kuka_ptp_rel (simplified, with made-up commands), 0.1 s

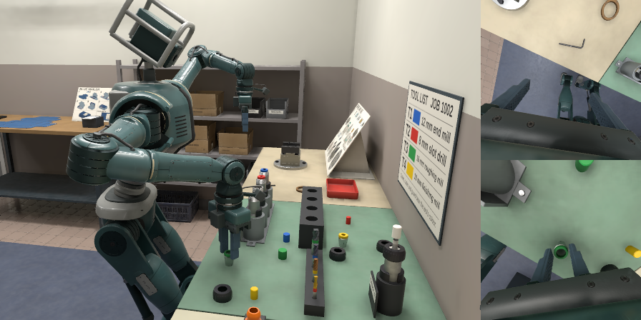R joints 89 99 -105 130 -100 77 -6, 281 -399 38, 0 0 -100, 62 -79 0, 31. L joints -27 127 42 126 122 -79 54, 341 239 231, 0 0 -100, 0 -100 0, 110. Torso joints 394. Base. Camera 286 -1251 512, 2 96 -27, 100 -3 0

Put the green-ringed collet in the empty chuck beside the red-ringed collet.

R: GRIP(0.0)
